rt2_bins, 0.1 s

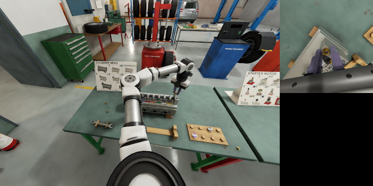R 799 -190 989, 0 -1 -100, -63 -78 1, 21. Base. Camera 251 12 1476, 71 10 -69, 14 -99 0

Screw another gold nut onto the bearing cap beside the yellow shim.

0 126 127 134 128 128 130 192 128 128 128
